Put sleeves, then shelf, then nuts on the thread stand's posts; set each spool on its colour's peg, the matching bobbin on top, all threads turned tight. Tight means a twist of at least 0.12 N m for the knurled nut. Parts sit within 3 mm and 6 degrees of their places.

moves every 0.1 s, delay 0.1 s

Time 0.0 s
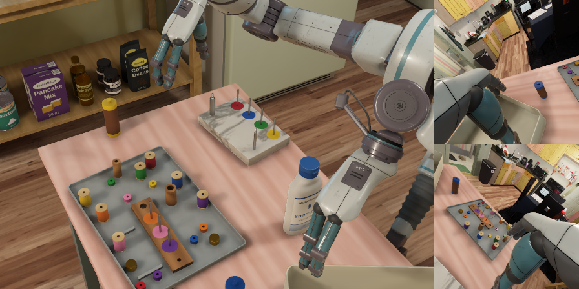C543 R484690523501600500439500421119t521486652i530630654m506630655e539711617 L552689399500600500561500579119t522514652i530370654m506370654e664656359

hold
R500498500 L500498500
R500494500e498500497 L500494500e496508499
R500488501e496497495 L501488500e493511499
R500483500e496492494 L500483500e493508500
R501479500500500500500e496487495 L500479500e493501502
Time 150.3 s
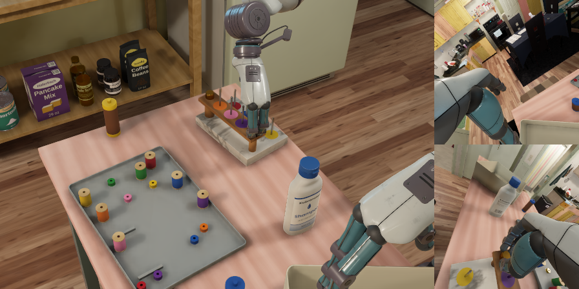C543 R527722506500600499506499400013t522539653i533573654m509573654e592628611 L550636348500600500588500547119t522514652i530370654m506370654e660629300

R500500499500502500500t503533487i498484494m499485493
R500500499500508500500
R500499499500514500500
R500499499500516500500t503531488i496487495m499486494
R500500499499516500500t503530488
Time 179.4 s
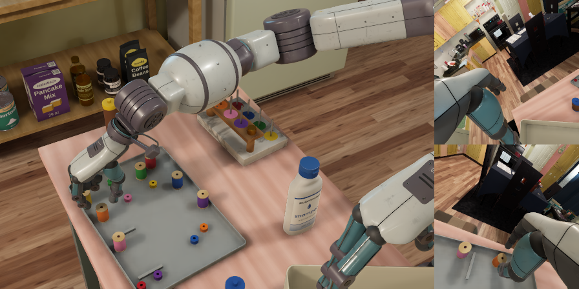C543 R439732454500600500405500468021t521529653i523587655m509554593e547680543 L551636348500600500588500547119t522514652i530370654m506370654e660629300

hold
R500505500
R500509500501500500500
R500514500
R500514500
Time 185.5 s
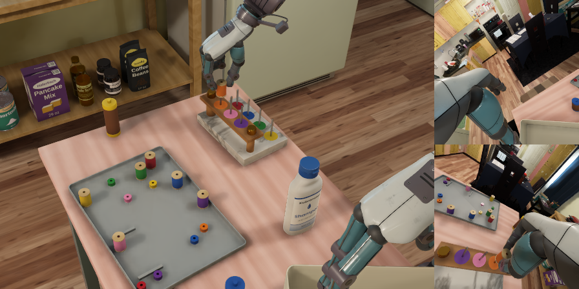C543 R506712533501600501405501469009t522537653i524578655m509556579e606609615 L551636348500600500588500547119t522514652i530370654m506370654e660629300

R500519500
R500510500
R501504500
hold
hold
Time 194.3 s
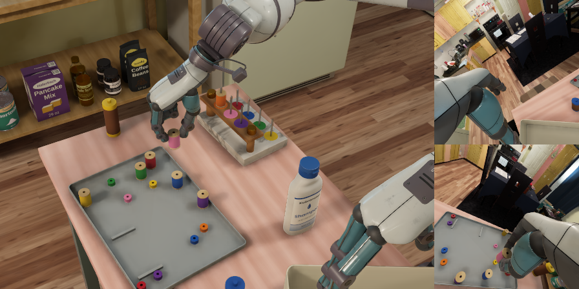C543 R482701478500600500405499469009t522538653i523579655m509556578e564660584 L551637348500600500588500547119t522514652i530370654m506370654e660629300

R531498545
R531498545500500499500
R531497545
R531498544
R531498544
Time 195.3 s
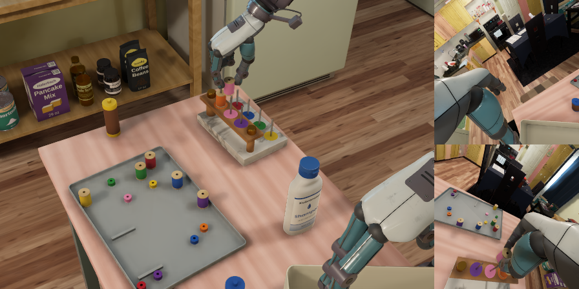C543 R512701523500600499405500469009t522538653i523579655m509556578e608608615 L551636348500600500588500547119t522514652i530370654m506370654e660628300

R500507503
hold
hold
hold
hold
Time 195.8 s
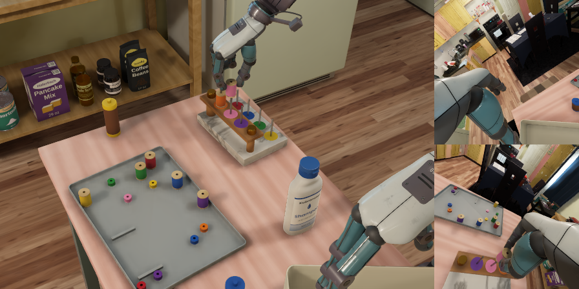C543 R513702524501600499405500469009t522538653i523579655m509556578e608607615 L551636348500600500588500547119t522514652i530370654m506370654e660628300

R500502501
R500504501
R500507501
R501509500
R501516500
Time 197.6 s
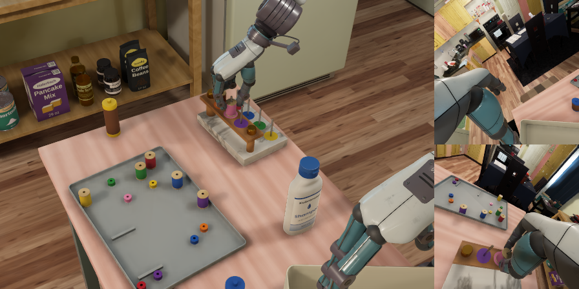C543 R513718524501600499405500469011t521537653i523580655m509556578e604613615 L551636348500600500588500547119t522514652i530370654m506370654e660628300

Ri500501500
Rt500499500i500501500
Rt500497500i499503500
Rt500492500i499507500m500499504
Ri499505500m500498509
Rt500496500m500498509
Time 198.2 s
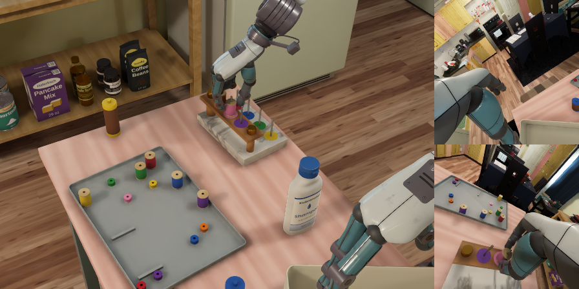C543 R513718524501600499405500469017t521533653i523585655m509556579e604613615 L551636348500600500588500547119t522514652i530370654m506370654e660628300

Rm500500508
Rm500500506
R500499500m500500503
R500493500m500500502
R500484500
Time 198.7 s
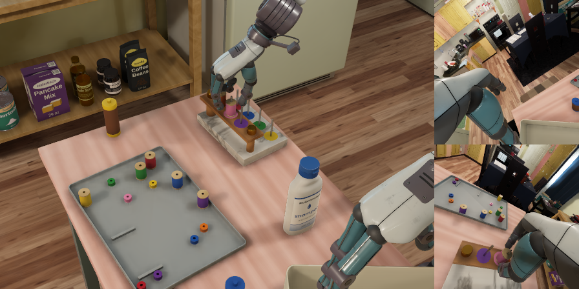C543 R513718524501600499405500469021t521529653i522588655m509554591e604613615 L551636348500600500588500547119t522514652i530370654m506370654e660628300

R500469498
R499461493
R494470478m500500501
R489490462
R486510454
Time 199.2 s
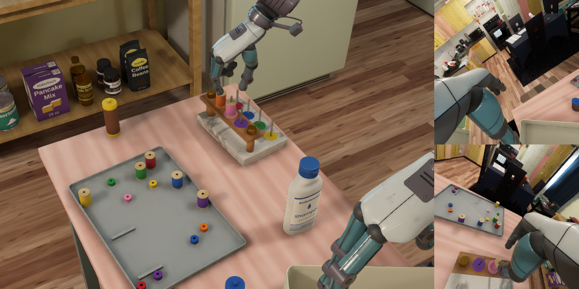C543 R512704521500600499405500469021t521529653i522588655m509554592e605610615 L551636348500600500588500547119t522514652i530370654m506370654e660628300

R484520454501500500500
R485525454
R486524454
R487524455
R487524454
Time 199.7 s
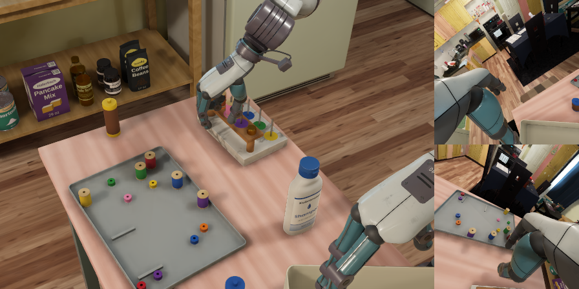C543 R504714494501600499405501469021t521529653i522588655m509554593e582644603 L550636348500600500588500547119t522514652i530370654m506370654e660628300

R486525454e468549466
R486525454501500501500e470544464
R487524456
R488522460
R493520473
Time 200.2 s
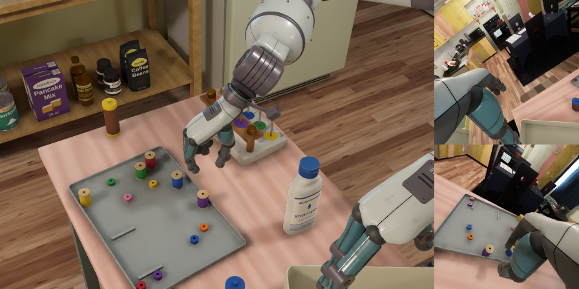C543 R498725473501600500405501469021t521529653i522588655m509554593e569664588 L550636348500600500588500547119t522514652i530370654m506370654e660629300

R497517487
R500510497
hold
hold
hold
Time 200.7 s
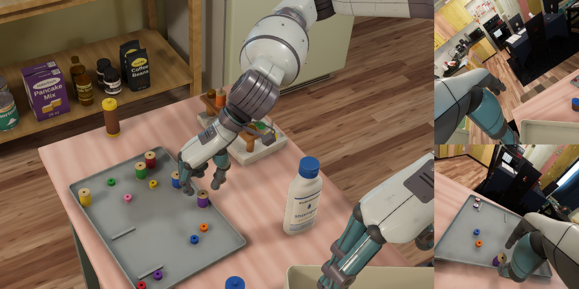C543 R496732465500600500405500469021t521529653i522588655m509554593e566671581 L551636348500600500588500547119t522514652i530370654m506370654e660629300

R500508500
R500516501
R500518501
R500512501500499500500
R500506500
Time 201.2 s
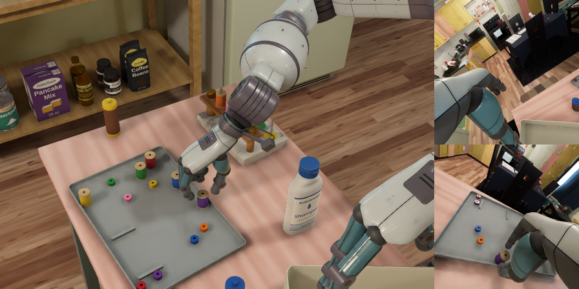C543 R496737465500600501405500469021t521529653i522588655m509554593e567673581 L551637348500600500588500547119t522514652i530370654m506370654e660629300

hold
hold
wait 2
Rt500503500i500495500
Rt500507500i501492500
Rt500510500i501494500
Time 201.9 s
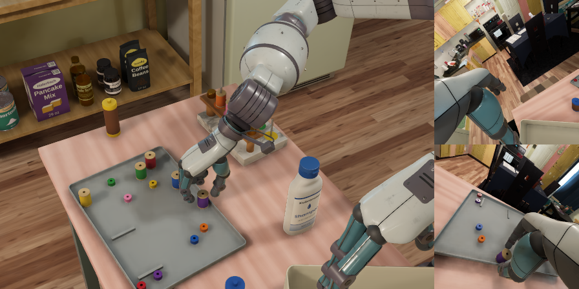C543 R496739465500600500405500468018t521530653i522585655m509554593e567674581 L551636348500600500588500547119t522514652i530370654m506370654e660629300

Rt500504500i501493500
Rt500503500
Rt500501499i500495498m500500499
R500501500t501507498i501493497m500500497
Rt501510497i501490497m500499496
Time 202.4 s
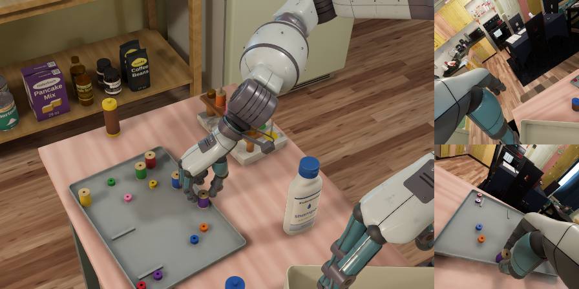C543 R496739465500600500405500468011t521535653i523579655m509554593e567674581 L551636348500600500588500547119t522514652i530370654m506370654e660629300

R500498500i501491498m500500496
R500493500m500500496
R500481500m500500496
R501467501m500500496
R503456508
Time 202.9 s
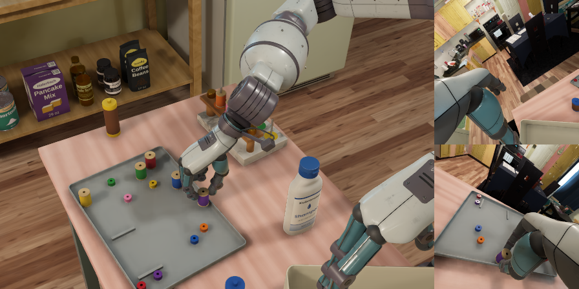C543 R496735465500600500405500468009t521537653i523578655m509554587e567673581 L550636348500600500588500547119t522514652i530370654m506370654e660629300

R508453518m500500496e506470520
R514458530500501499500
R520468541m500500496
R523476547
R524479549t502509498m500501498
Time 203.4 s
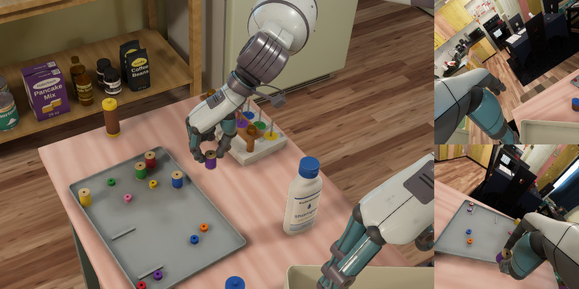C543 R503713480500600501405500469009t521537653i523578655m509554580e576652597 L550637348500600500588500547119t522514652i530370654m506370654e660629300

R524481550
R524480550
R523480549
R523480548
R519487539e541449513
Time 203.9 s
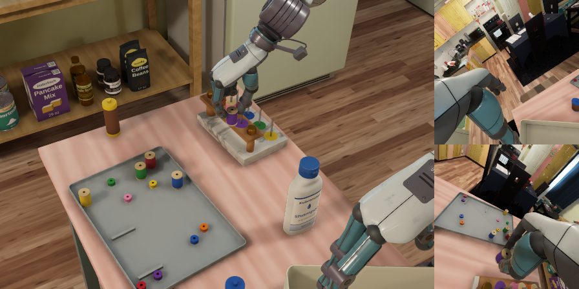C543 R513704503500600500405500469010t522536653i523578655m509555579e594625611 L550636348500600500588500547119t522514652i530370654m506370654e660629300

R512499525e526472508
R505507512
hold
R499502501
hold
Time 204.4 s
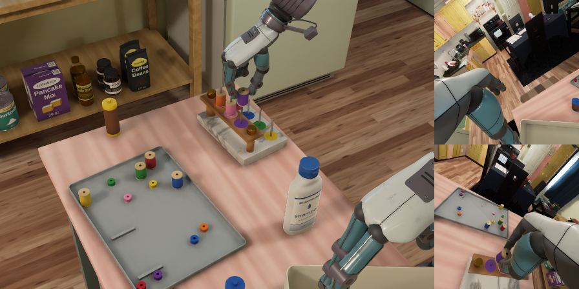C543 R519702515501600500405501469010t522536653i523578655m509555579e606611615 L551636348500600500588500547119t522514652i530370654m506370654e660629300

hold
hold
R500502500
R499505501
R499508501
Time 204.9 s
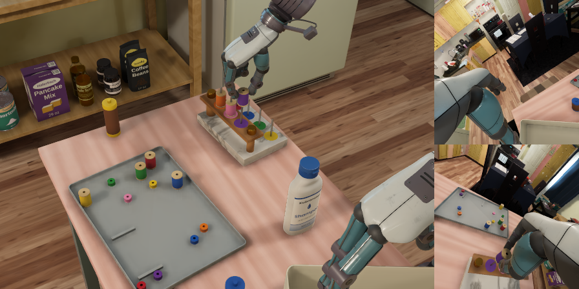C543 R519702515501600500405501469010t522536653i523578655m509555579e605611615 L551636348500600500588500547119t522514652i530370654m506370654e660629300

R500510500
R500517499
R500523500
R500527500
R500525501
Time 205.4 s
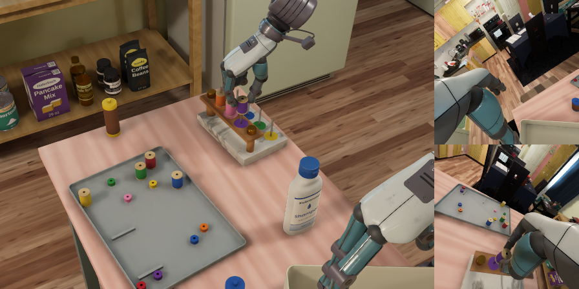C543 R519709515501600500405501469010t522536653i523578655m509555579e603613614 L551636348500600500588500547119t522514652i530370654m506370654e660629300

R500519500
R500511500
hold
hold
hold
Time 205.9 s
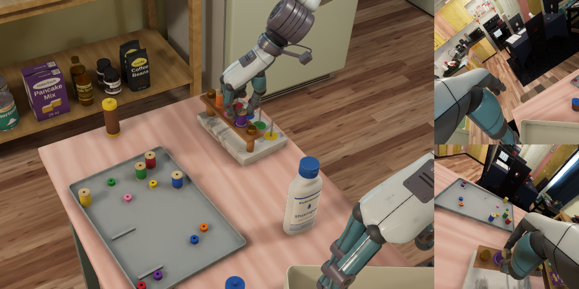C543 R519718515501600500405501469010t522536653i523578655m509555579e601617614 L550636348500600500588500547119t522514652i530370654m506370654e660629300

R500500500
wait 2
Rt501507498i501493498m500501500
Rt500502500i500498500
Rt500499500i500501500m500499500
Rm500499500
Rt500499500i500501500
hold
Rt500497500i499503500
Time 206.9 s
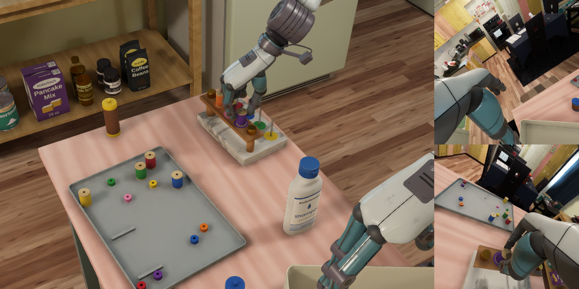C543 R519718515501600500405501469012t521535653i523580655m509555579e601617614 L551636348500600500588500547119t522514652i530370654m506370654e660629300

Rt500494500i499507500m500500504
Rm500500507
Rt500497500m500500507
Rm499500508
Rm499500507
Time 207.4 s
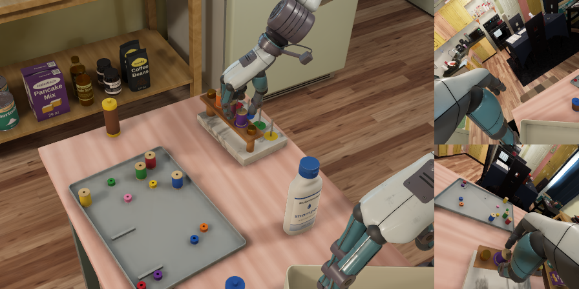C543 R519718515501600500405501469021t521529653i522587655m509554587e601617614 L551636348500600500588500547119t522514652i530370654m506370654e660629300

R500499500m500499504
R500493500m500500503
R500484500
R499471499m500501501
R495462497499501500500
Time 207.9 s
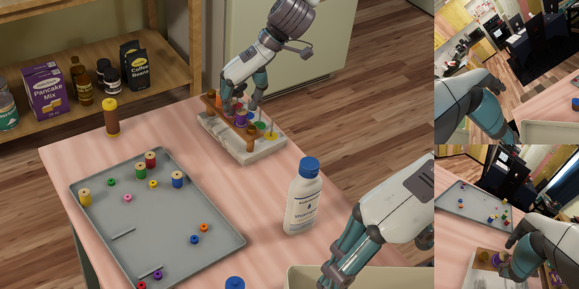C543 R519713515501600500405501469021t521529653i522588655m508554593e602615614 L550636348500600500588500547119t522514652i530370654m506370654e660629300

R480471493499504500500
R465488489500506500500
R456509487500507500500
R453520486500508500500
R454525486500508501500
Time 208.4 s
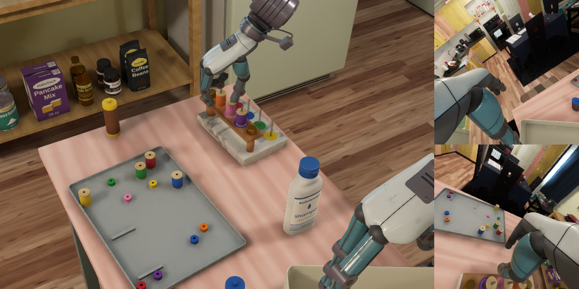C543 R505706510501600499403501477022t521529653i522588655m509554593e595623612 L551637348500600500588500547119t522514652i530370654m506370654e660629300

R456525486500509501500
R457525487501509501500
R456525486501509501500e469545472
R455526486501508501500
R455526486500508502500
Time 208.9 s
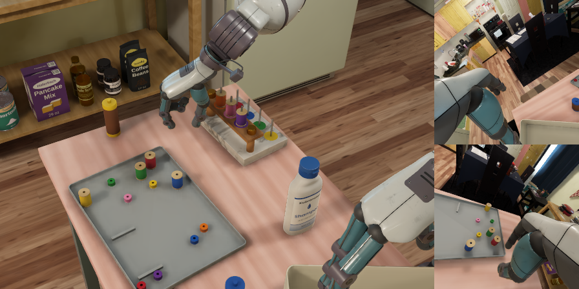C543 R479720502502600499400502494022t521529653i522588655m509554593e575653597 L551636348500600500588500547119t522514652i530370654m506370654e660628300

R458527487500507502500
R462525488501506502500
R474521492501504501500
R488517496
R496510500
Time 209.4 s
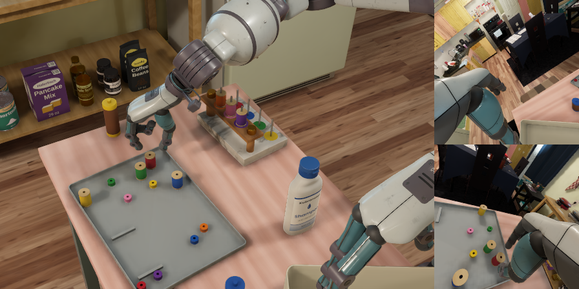C543 R463731497501600500400502503022t521529653i522588655m509554593e566667584 L550637348500600500588500547119t522514652i530370654m506370654e660628300

R500504500
hold
hold
R500505500
R500509500
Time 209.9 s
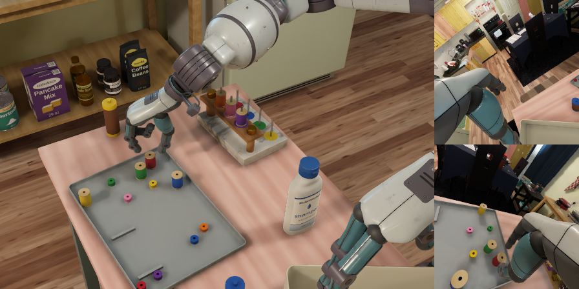C543 R463732497501600500400501503022t521529653i522588655m509554593e566667584 L551636348500600500588500547119t522514652i530370654m506370654e660628300

R500513500
R500514500501501500500
R500512500
R500508500
hold
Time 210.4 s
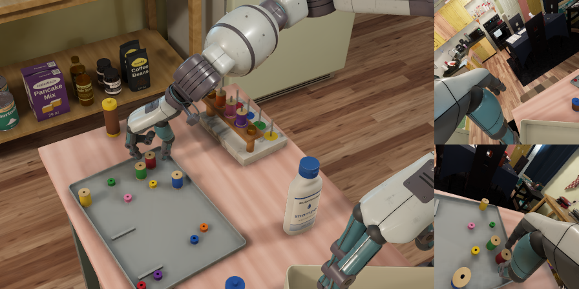C543 R463739497501600501400501503022t521529653i522588655m509554593e566670582 L551636348500600500588500547119t522514652i530370654m506370654e660629300

hold
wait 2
Rt500501501i500497500
Rt501504501i501493500
Rt501508500
Rt500506500i501493500
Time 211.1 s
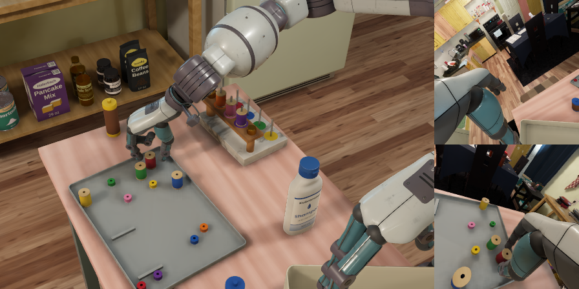C543 R463739497501600501400501503017t521531654i523583655m509554593e567670582 L551636348500600500588500547119t522514652i530370654m506370654e660628300

Rt500505500i501494500
Rt499504500
Rt500503499i500497499
Rt501507498i501493498m500500498
R500500500t501510497i501490497m500499496
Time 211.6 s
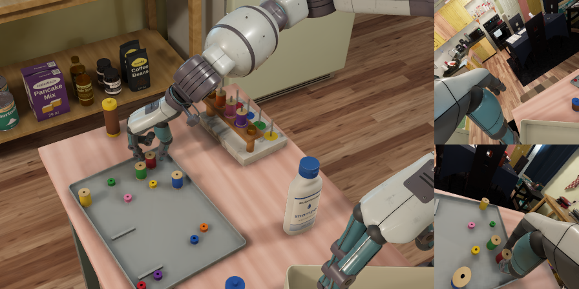C543 R463739497501600501400501503010t521536653i524578655m509554592e567670582 L551636348500600500588500547119t522514652i530370654m506370654e660628300

R500496500t501510497i501490497
R500490500t501511497i501488497m500500496
R500476500m500500496e499488505
R502464502i502489497m500500496
R508455509m500500496
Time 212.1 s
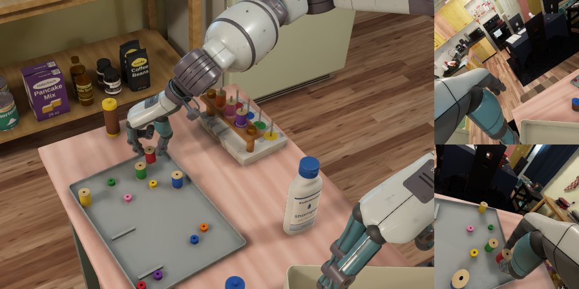C543 R463730497500600501400500503008t521537653i523578655m509554586e566666584 L550637348500600500588500547119t522514652i530370654m506370654e660629300

R517454515500501500500
R526461525m500500496
R533470531
R536476535499501499500t502511498m500501497
R537478536499502499500
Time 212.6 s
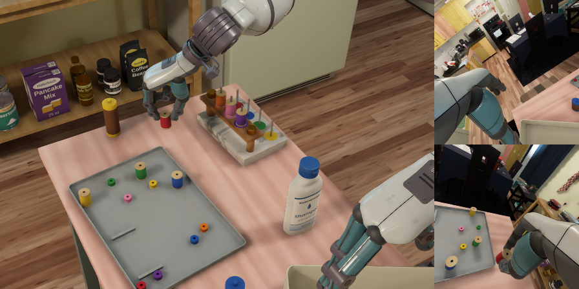C543 R475713508499600501400499504009t521537653i524578655m509554581e574653595 L551636348500600500588500547119t522514652i530370654m506370654e660629300

R538479536
R538479535500501499500m500501499
R538479535500501499500
R538479536500502499500e543445519
R539479537
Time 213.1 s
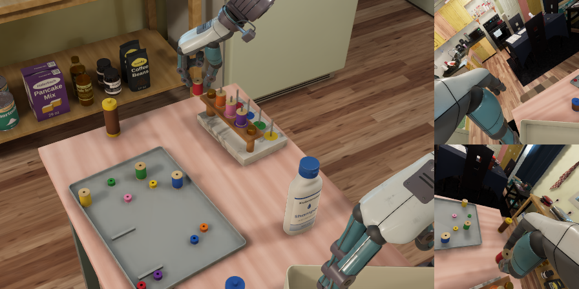C543 R496700529500600500400500508010t522537653i524577655m509556579e598620613 L551636348500600500588500547119t522514652i530370654m506370654e660629300

R538480537
R539485537500501498500
R538492536500502499500
R531511531
R523532523499501499500
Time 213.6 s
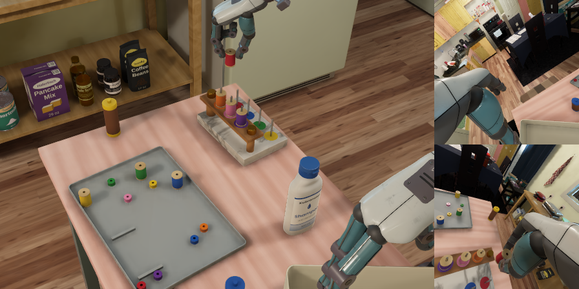C543 R515696547499600500401499510010t522537653i524577655m509556579e621596616 L551636348500600500588500547119t522514652i530370654m506370654e660628300

R512547513499501499500
R503550506500501499500
R499540501
R499526500
R501511500
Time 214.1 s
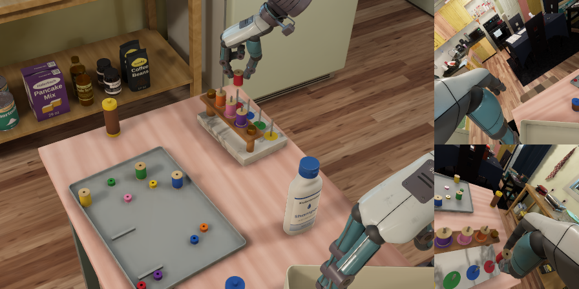C543 R518716551501600499401501511010t522537653i524577655m509556579e618601617 L550637349500600500588500547119t522514652i530370654m506370654e660629300

R502503500
hold
hold
hold
hold
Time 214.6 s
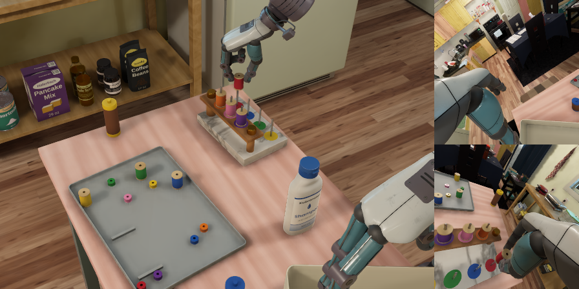C543 R518717551501600500401501511010t522537653i524577655m509556579e616602617 L551636348500600500588500547119t522514652i530370654m506370654e660628300

R499500500
hold
hold
hold
hold
R499502500t503512497
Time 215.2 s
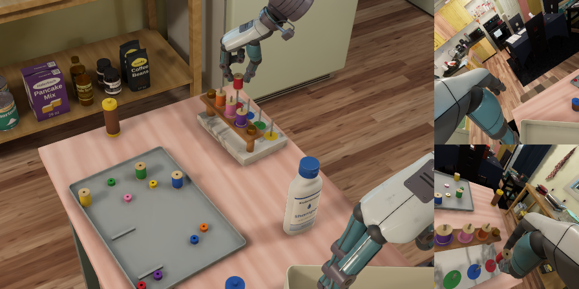C543 R518717551501600500401501511010t522537653i524577655m509556579e616603617 L551636348500600500588500547119t522514652i530370654m506370654e660628300

R499504500
R500507500
R500511500
R500517500
R500523500
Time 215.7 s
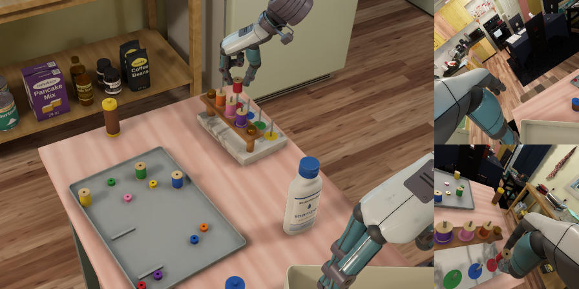C543 R518722551501600500401501511010t523537653i524577655m509556579e614605617 L551636348500600500588500547119t522514652i530370654m506370654e660628300

R500526500
R500525500
R500518500
R500510500
R500504500
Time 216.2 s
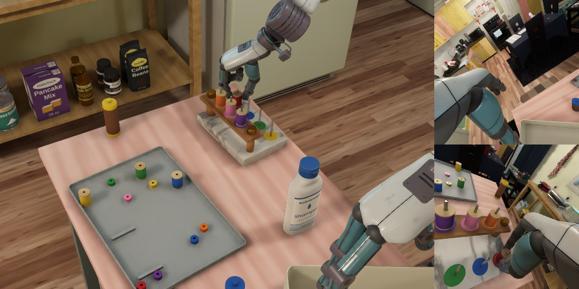C543 R518732551501600500401501512010t523537653i524577655m509556579e610610617 L550636348500600500588500547119t522514652i530370654m506370654e660629300

hold
hold
hold
Rt500506499i500495499
Rt500501500i500500501
Rt500499500i500501500
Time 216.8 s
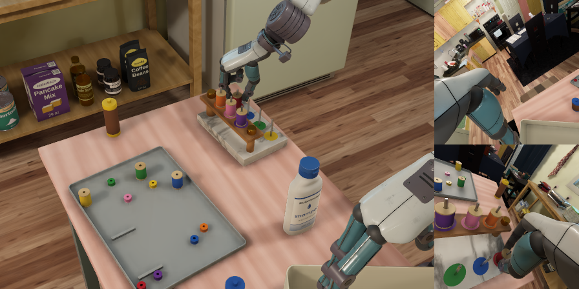C543 R518733551501600500401501511011t523536654i523579656m509556579e610611616 L551636348500600500588500547119t522514652i530370654m506370654e660628300

hold
Rt500499500i500501499
Rt500499500
Rt500495500i499505500m500500501
Rt500492499i499508500m500499506
Rt499495500m500498509
Rt499498500m500498509
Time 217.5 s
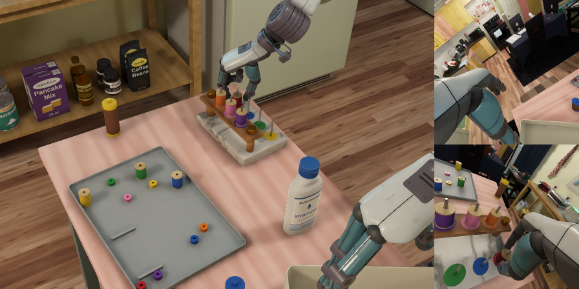C543 R518733551501600500401501511021t522529653i523586655m509555583e609611616 L551636348500600500588500547119t522514652i530370654m506370654e660628300

Rm500500507
Rm500500503
R500496500m500500503
R500488500i500499500m500500502
R500474500
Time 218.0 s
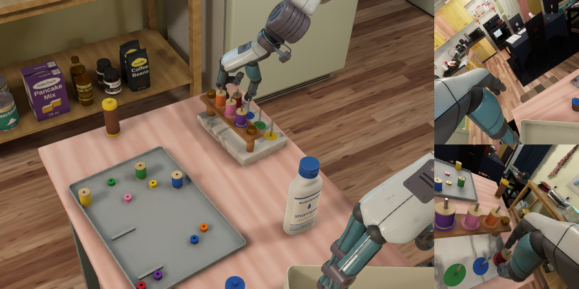C543 R518732551501600500401501512022t522528654i523588655m509554592e610609617 L550636348500600500588500547119t522514652i530370654m506370654e660628300

R500460500e518483502
R499450498
R498446495500501500500
R493451486
R485462472
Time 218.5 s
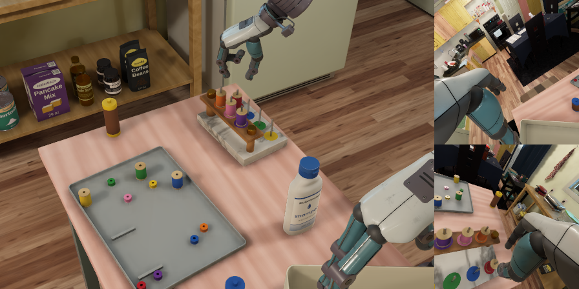C543 R517709549500600500401500512022t522528654i523587655m509554592e619600617 L551636348500600500588500547119t522514652i530370654m506370654e660628300

R478478461
R473494455
R472505452
R473509451
R474509451
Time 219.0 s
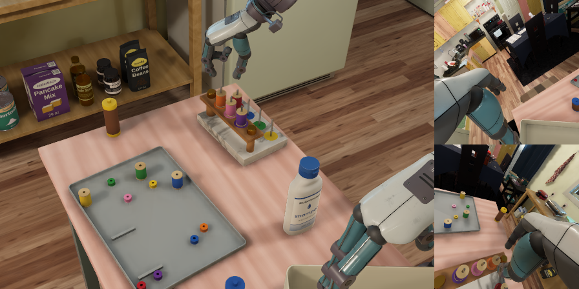C543 R507702530501600500401501512022t522528654i523587655m509554592e603614615 L550637348500600500588500547119t522514652i530370654m506370654e660629300

R474509451
R474509451
R473510452
R473511452e459549463
R474512452
